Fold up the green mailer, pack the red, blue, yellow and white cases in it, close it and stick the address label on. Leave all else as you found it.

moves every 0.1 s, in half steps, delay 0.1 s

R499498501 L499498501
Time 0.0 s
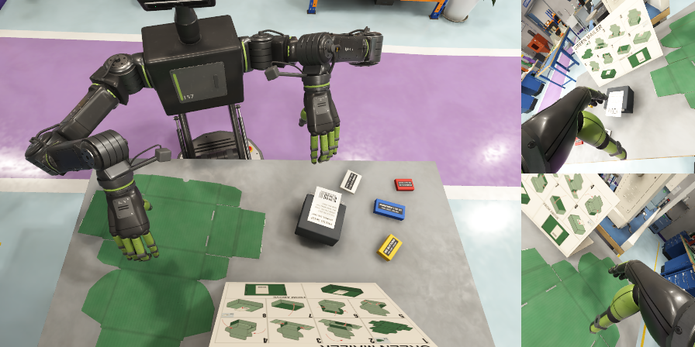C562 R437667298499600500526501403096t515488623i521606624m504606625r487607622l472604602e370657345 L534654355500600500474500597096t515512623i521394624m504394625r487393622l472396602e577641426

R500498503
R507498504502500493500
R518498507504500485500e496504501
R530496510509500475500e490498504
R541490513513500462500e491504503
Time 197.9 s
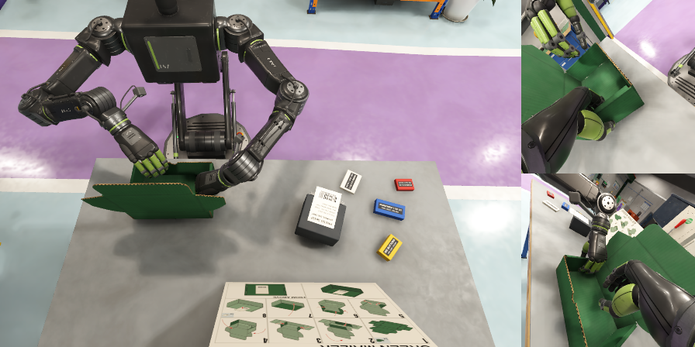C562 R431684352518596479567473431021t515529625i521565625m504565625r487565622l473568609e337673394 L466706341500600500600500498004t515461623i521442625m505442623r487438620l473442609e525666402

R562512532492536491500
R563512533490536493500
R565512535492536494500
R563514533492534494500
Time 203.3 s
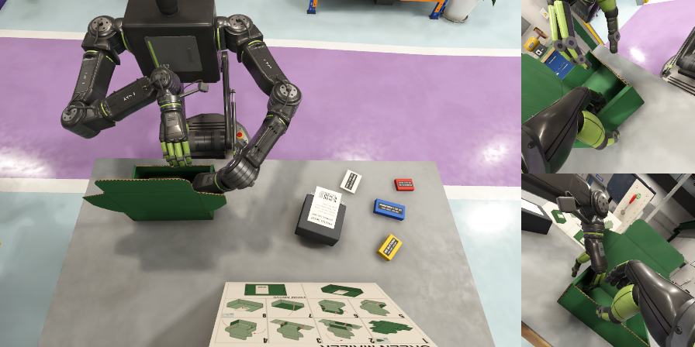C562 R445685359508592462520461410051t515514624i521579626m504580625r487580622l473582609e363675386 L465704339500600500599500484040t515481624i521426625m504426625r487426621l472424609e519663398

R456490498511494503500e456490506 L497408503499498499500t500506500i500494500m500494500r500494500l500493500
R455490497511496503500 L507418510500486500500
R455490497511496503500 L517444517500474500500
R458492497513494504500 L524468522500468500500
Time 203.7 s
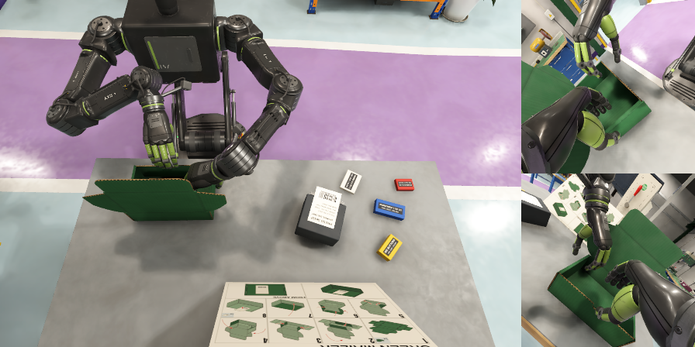C562 R436683358507595470524469408052t515513624i521580626m504581625r487581622l473582609e356674387 L465688340500600500599500489048t515485624i521421625m504421625r487421621l472418609e520656399

R458490497513494504500 L524478522500464500500
R456490495511496503500 L524484522500464500500
R455490494511496503500 L524484522500464500500
R455490494510496504500 L525484523500464500500
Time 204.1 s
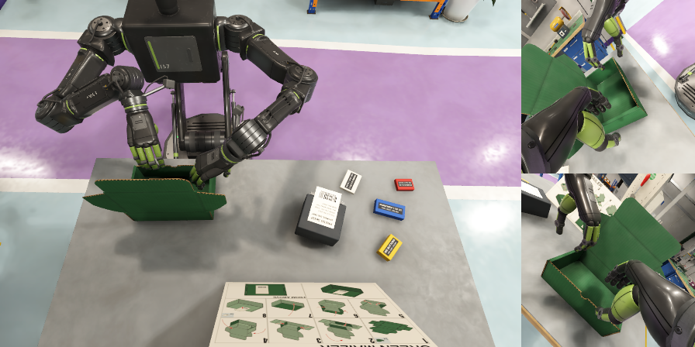C562 R427682358505598479528478407052t515513624i521580626m504581625r487581622l473582609e347673390 L470683344500600499599500515051t515486624i521420625m504420625r487420621l472417609e531655406

R455490497510496504500 L525484523501464501500
R456490498511496503500 L525486523501464501500e536488537
R456492495511494503500 L524486522500464500500e533486537
R456492495511494503500 L522484523500464500500e531488537
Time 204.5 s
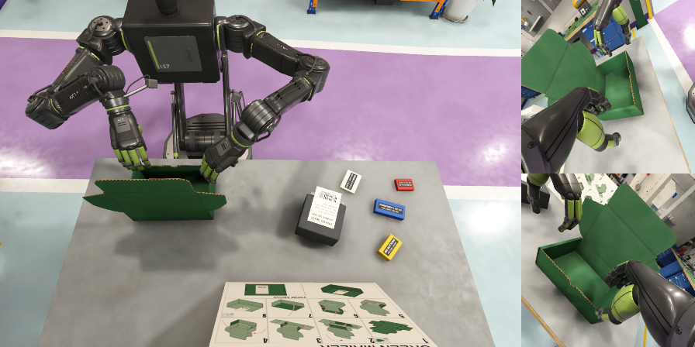C562 R417680357503599488532487406052t515513624i521580626m504581625r487581622l473582609e340672392 L476680349500600500591500542051t515486624i521420625m504420625r487420621l472417609e540653415

R455492497511496503500 L524484522500462500500e528486537
R455490497513496504500 L525484523500464500500e524490533
R459490495510496504500 L522484523500466500500e519494529
R475494497506498503500 L513490513500480500500e511496517
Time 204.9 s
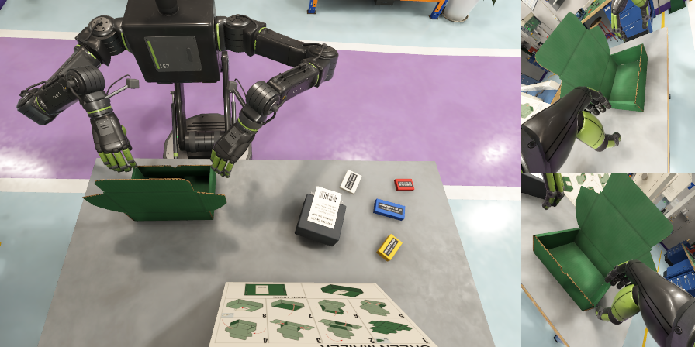C562 R406679355501600498536498407052t515513624i521580626m504581625r487581622l473582609e333670396 L482677354500600500573501568051t515486624i521420625m504420625r487420621l472417609e548650425

L504496504501494499500
R499498501
L499498501500500500500
hold
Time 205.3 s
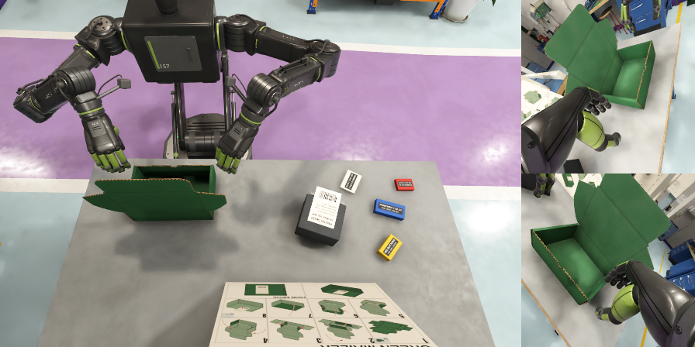C562 R404678355500600500537500407052t515513624i521580626m504581625r487581622l473582609e333670396 L483676355500600500569500573051t515486624i521420625m504420625r487420621l472417609e548650425

hold
hold
R496516501487504496500t500506500i500495500m500495500r500495500l500494500
R491532503475508491500
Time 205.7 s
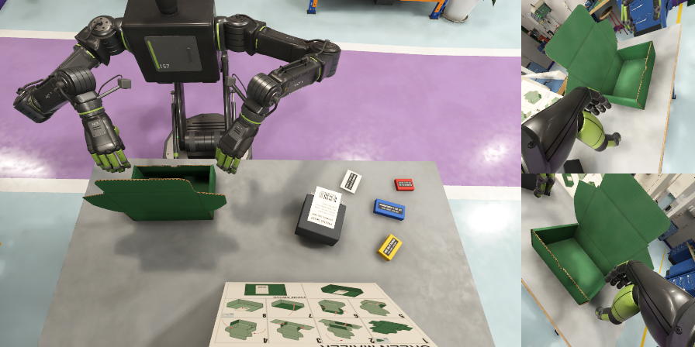C562 R404678355500600500537500407052t515513624i521580626m504581625r487581622l473582609e333670396 L483676355500600500569500573051t515486624i521420625m504420625r487420621l472417609e548650425

R487538504470510490500t500505500i500495500m500495500r500495500
R489540506472508491500t501504500m500499500
R493552504476508493500t501512498i500493498m500497499
R494560503479506493500t500501500i500500499m500499500e471540539
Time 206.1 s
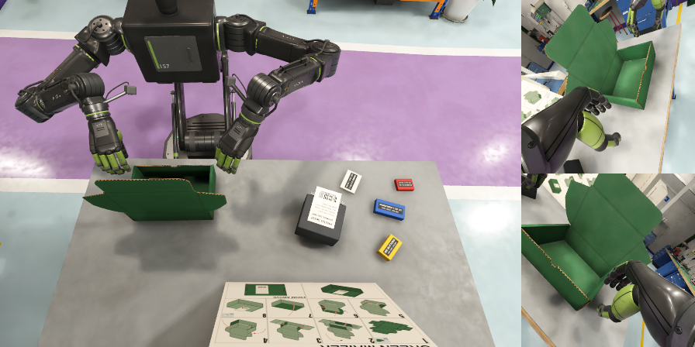C562 R402688355506597477530476407039t515520624i521574626m504575625r487575622l473577609e324682405 L483676355500600500569500573051t515486624i521420625m504420625r487420621l472417609e548650425

R496546501t500497500i500502500
R497530503
R499526501
R500534500
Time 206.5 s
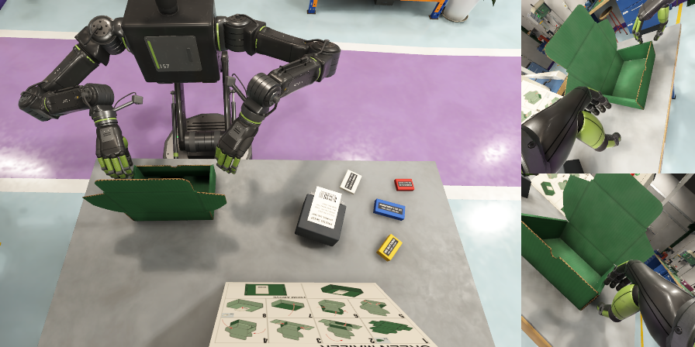C562 R402695355509595469527468409038t515520624i521573625m504574625r487575622l473577609e321685409 L483676355500600500569500573051t515486624i521420625m504420625r487420621l472417609e548650425

R499534499
Ri501500501
hold
R500532494510502504500
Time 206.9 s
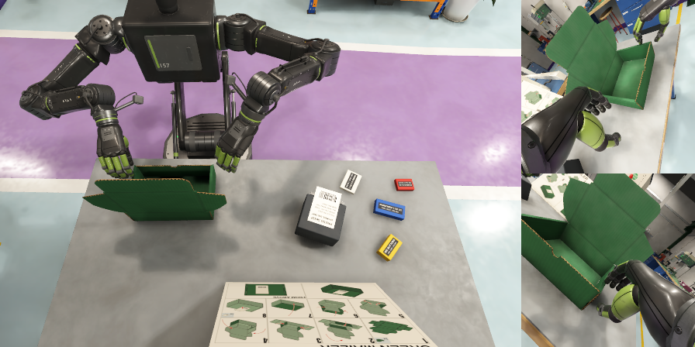C562 R402696356510594466527465410040t515519624i521575625m504574625r487575622l473577609e320686411 L483676356500600499569500573051t515486624i521420625m504420625r487420621l472417609e548650425

Ri501498502
hold
R499530496
R499522496
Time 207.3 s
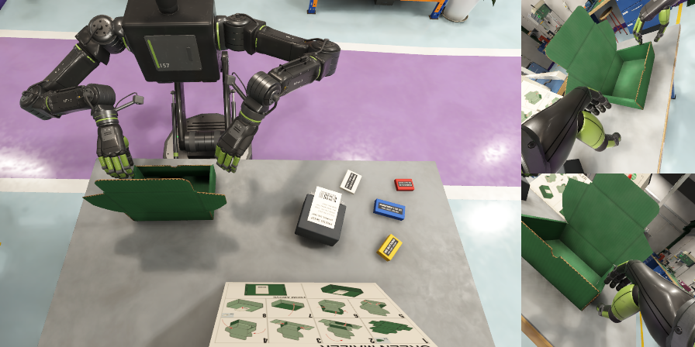C562 R402696355511593466526464410040t515520624i521575626m504574625r487575622l473577609e320686411 L483676356500600499569500573051t515486624i521420625m504420625r487420621l472417609e548650425

R499514496
R497510494
R497504494i500499500
R497502497
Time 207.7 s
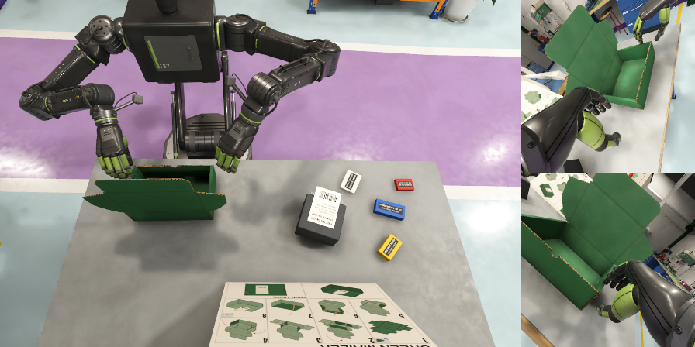C562 R402695355510594468526466410039t515520624i522573626m504574625r487575622l473577609e320686410 L483676355500600500569500573051t515486624i521420625m504420625r487420621l472417609e548650425

R499500499
R500496500i499501500
R500490500
hold
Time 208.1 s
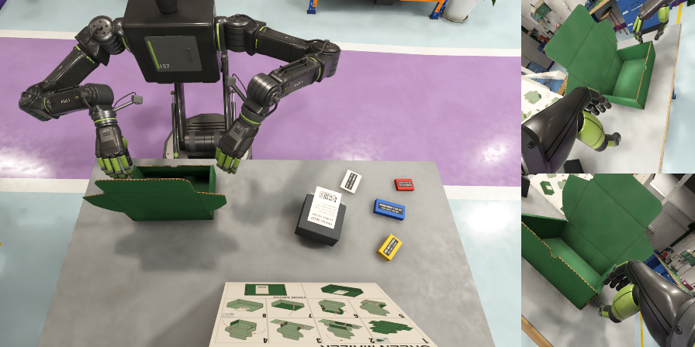C562 R401695355509595470527469409039t515520624i521573626m504574625r487575622l473577609e321685409 L483676355500600500569500573051t515486624i521420625m504420625r487420621l472417609e548650425

R500494503
Ri500500499
hold
R499494501
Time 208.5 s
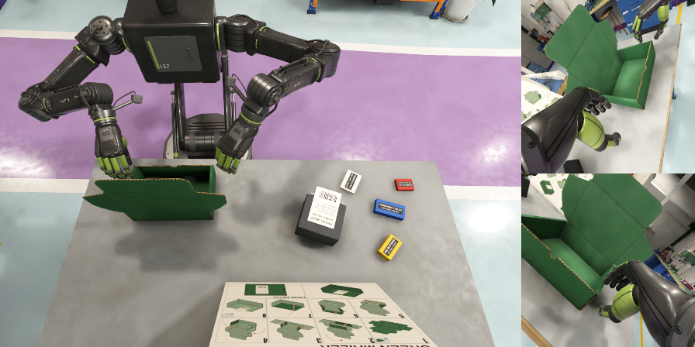C562 R401694355508595470527469409039t515520624i521574626m504574625r487575622l473577609e321684408 L483676355500600500569500573051t515486624i521420625m504420625r487420621l472417609e548650425

R501482501
R503464506
R503446523
R499432540
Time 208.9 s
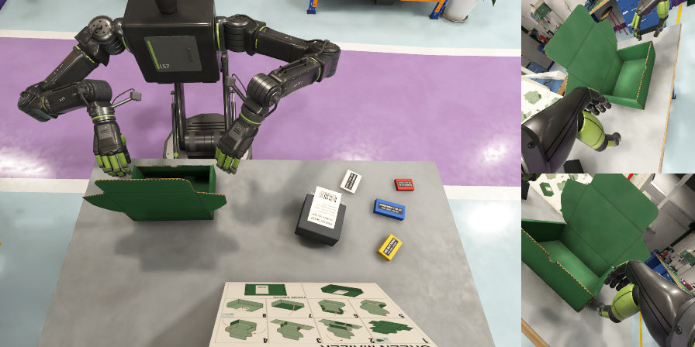C562 R402689356508595470526469409039t515520624i521574625m504574625r487575622l473577609e323681406 L483676355500600500569500573051t515486624i521420625m504420625r487420621l472417609e548650425

R498426547
R498426549e507452482
R498426549500498500500e509450483
R498430544e507442487
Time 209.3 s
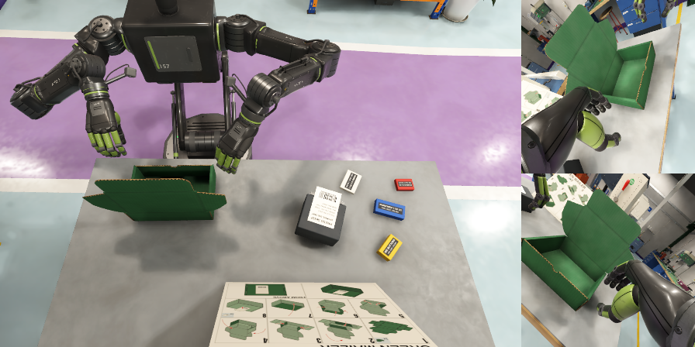C562 R402673365508595470527469409039t515520624i521574625m504574625r487575622l473577609e324671402 L483676355500600500569500573051t515486624i521420625m504420625r487420621l472417609e548650425

R500458528e499456496
R500486511e497482500
R499498501
hold
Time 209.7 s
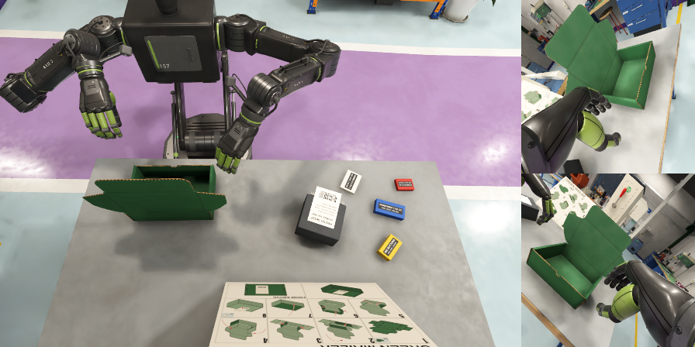C562 R402665370508595470527469409039t515520624i521574625m504574625r487575622l473577609e324665402 L483676355500600500569500573051t515486624i521420625m504420625r487420621l472417609e548650425

hold
B501504501
B503511502
B506518504
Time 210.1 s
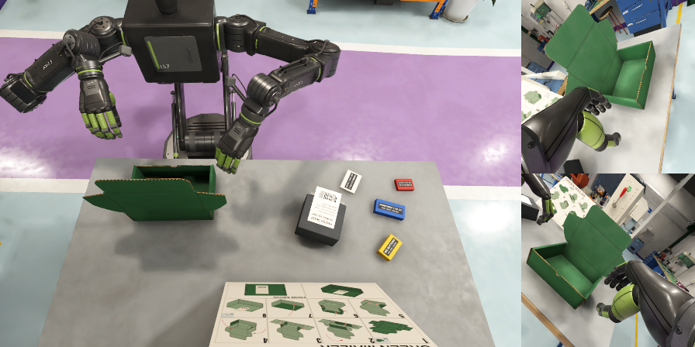C562 R402666370509595470527469409039t515520624i521574625m504574625r487575622l473577609e325665401 L484676355500600500569500573051t515486624i521420625m504420625r487420621l472417609e549650425

B509525506
R506498500 L506500500 B511533508
B513539509
B514545510
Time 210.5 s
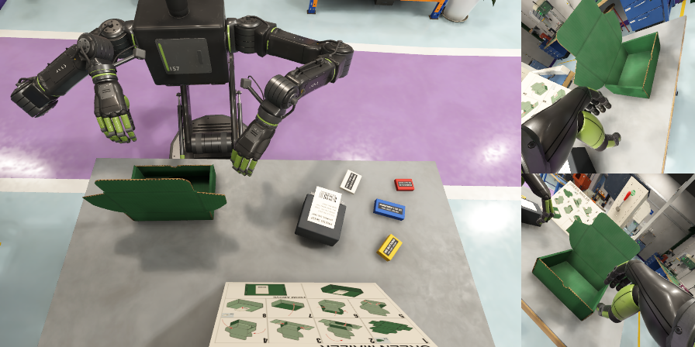C562 R414666366509595470529469409039t515520624i521574625m504574625r487575622l473577609e337665396 L496676353500600500567500574051t515486624i521420625m504420625r487420621l472417609e561650424

B516550511
B518555512
B519559513
B519562514
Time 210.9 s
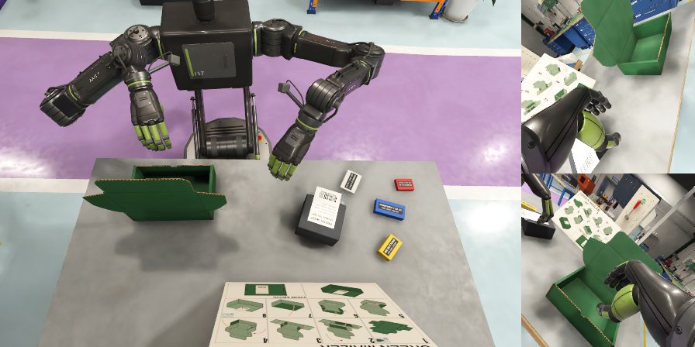C562 R444665359510595471532469411039t515520624i521574625m504574625r487575622l473577609e369665385 L527676349500600500564500576051t515486624i521420625m504420625r487420621l472417609e591650422

B520565515
B521566515
B521567515
B521567515
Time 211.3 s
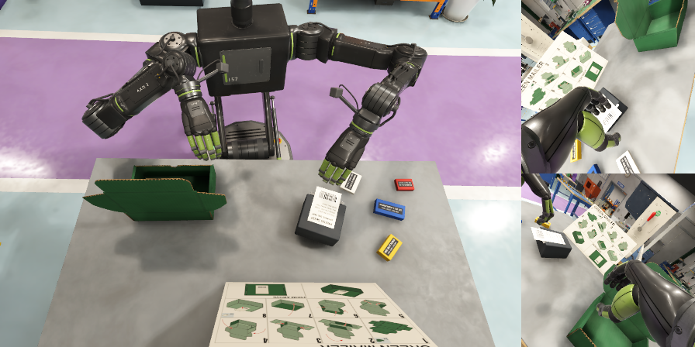C562 R474665354511595471536469412039t515520624i521574625m504574625r487575622l473577609e394665378 L557676346500600500561500579051t515486624i521420625m504420625r487420621l472417609e615650422

B521566515
B520563515
B519561514
B518557513
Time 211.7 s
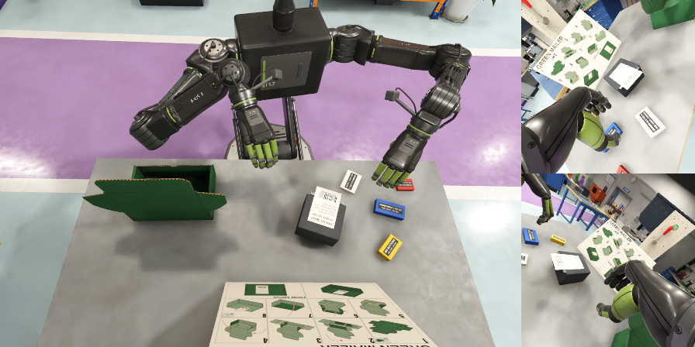C562 R514665348513595472540469414039t515520624i521574625m504574625r487575622l473577609e436665367 L597676345500600500557500582051t515486624i521420625m504420625r487420621l472417609e654650424

B517553512
B516548511
B514542509
B512536508
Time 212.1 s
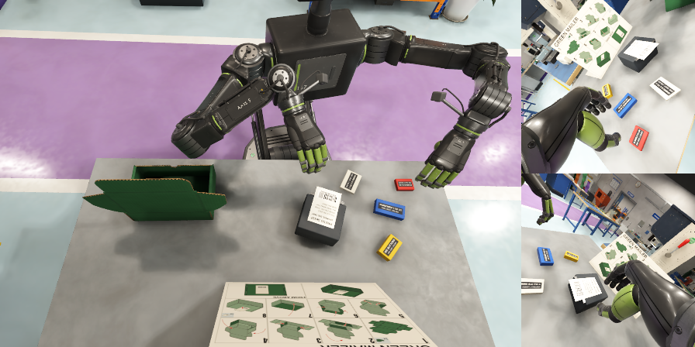C562 R539665345513595472543469415039t515520624i521574625m504574625r487575622l473577609e457665362 L622676345500600500555500584051t515486624i521420625m504420625r487420621l472417609e673650426

B509529507
B507522505
B505515503
B503508502
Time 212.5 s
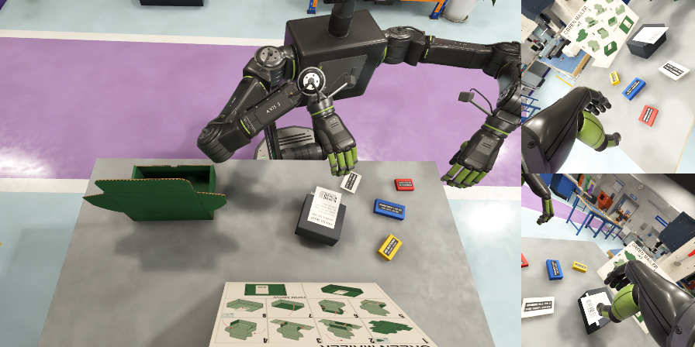C562 R556665344514595472545469416039t515520624i521574625m504574625r487575622l473577609e474665359 L639676345500600500553500585051t515486624i521420625m504420625r487420621l472417609e689650427

hold
hold
hold
hold
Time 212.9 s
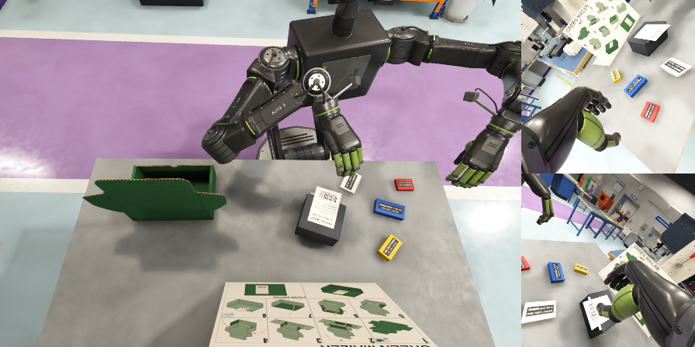C562 R557665343514595472545469416039t515520624i521574625m504574625r487575622l473577609e475665359 L640676345500600500553500585051t515486624i521420625m504420625r487420621l472417609e690650427

R503502503501498501500t500498500i500502500m500502500r500502500l499502500
R517524509504488504500t500486500i500514500m500514500r500514500l499513500 L499498501
R531548515508476509500t500484500i500517500m500516500r500516500l500513500
R537560517511470511500
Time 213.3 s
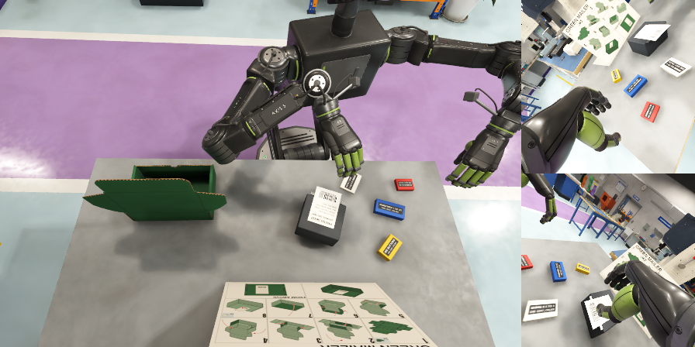C562 R559668344514596475549471418048t515516624i521578625m504579625r487579622l472582609e476666359 L640676345500600500552500585051t515486624i521420625m504420625r487420621l472417609e690650427

R539560518513470513500i500505500
R539558518511470511500l500503499
R539560520511470511500r500501500
R538560519511470511500
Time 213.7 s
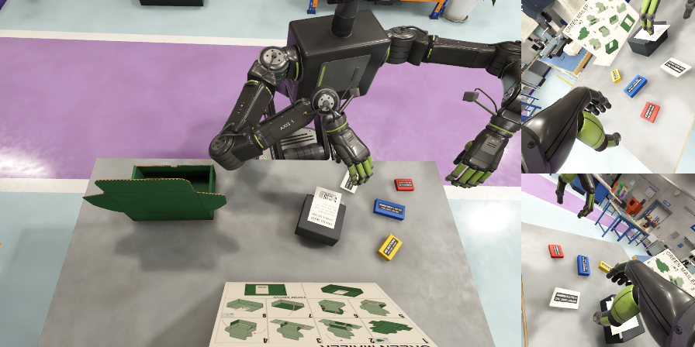C562 R567682348509599486569484429072t515503624i521591625m504590625r487591622l473591609e480673358 L640676345500600500552500585051t515486624i521420625m504420625r487420621l472417609e690650427

R539560518513470510500
R539560518513470510500
R537554517510472510500
R521532513506484506500
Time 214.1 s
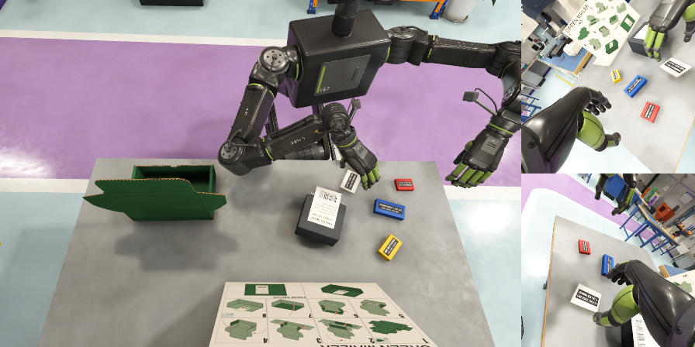C562 R576695353502600497584497446072t515503624i521591625m504590625r487591622l473593608e486680357 L640676345500600500553500585051t515486624i521420625m504420625r487420621l472417609e690650427

R506510506
hold
hold
R494534503t500504500i500496500m500496500r500496500l500496501
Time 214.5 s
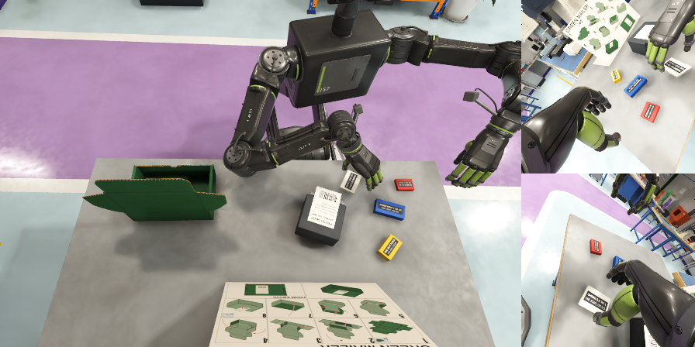C562 R579700354500600500588500452072t515503624i521591625m504590625r487591622l473593608e488682356 L640676345500600500553500585051t515486624i521420625m504420625r487420621l472417609e690650427

R491568506t500509500m500498500
R493564504500498500500t500503500m500497500
R496542501
R499520501
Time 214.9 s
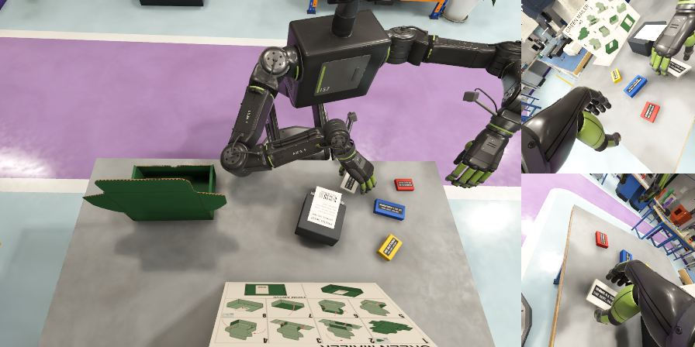C562 R578711355499600500588501453063t515509624i521587625m504588625r487588622l473589609e485688359 L640676345500600500552500585051t515486624i521420625m504420625r487420621l472417609e690650427

R497510503
Rt500512500i500488500m500488500r500488500l500488500
hold
Rt500507501i500494500m500492500r500494500l500496500
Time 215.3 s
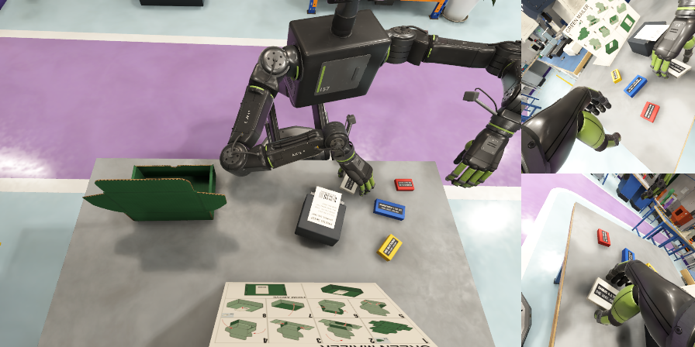C562 R578712355499600500588501453058t515508624i521580625m504582625r487581622l473581609e485689360 L640676346500600500552500585051t515486624i521420625m504420625r487420621l472417609e690650427

Rt501514500i500497500m500500499r500498500l500499500
Rt502525497i500491499m500498499r500498500l500499500
Rt503533493i500487498m500495499
R500504500t503531493i500488497r500498500l500498500
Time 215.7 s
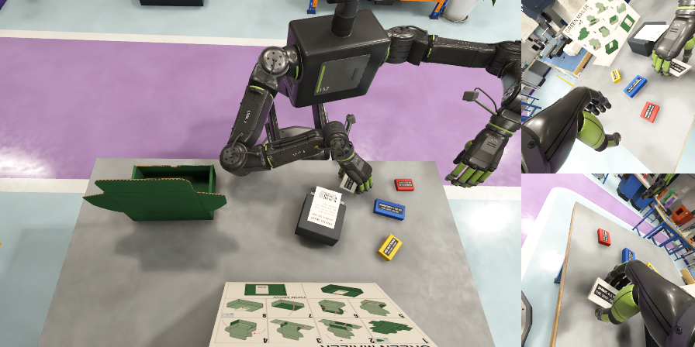C562 R577712355499600500588501453047t515514624i521576625m504577624r487576622l473578609e485689360 L640676346500600500553500585051t515486624i521420625m504420625r487420621l472417609e690650427

R500492500t502530493i499484497m500493499r500495499l500496500
R500464500m500492499
R500426503m500491498r501494499
R499426504t501528493m500492498
